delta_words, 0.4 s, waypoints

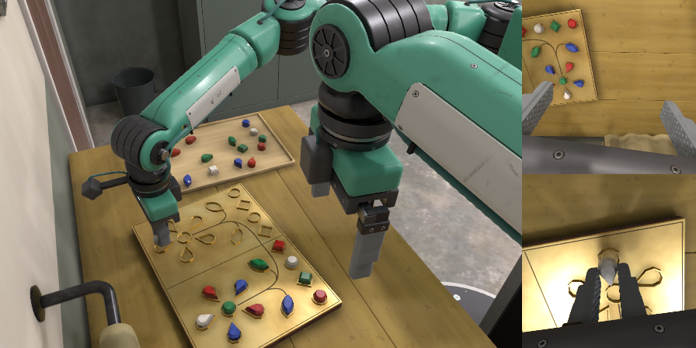R -183 608 540, -1 100 0, -52 -1 86, 18. L 85 350 327, 0 100 0, 23 0 -97, 110. Camera 1465, 0 65 76, 100 0 0

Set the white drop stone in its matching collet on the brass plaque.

R left 1 away 1 tipaway 0 close 1 L near 1
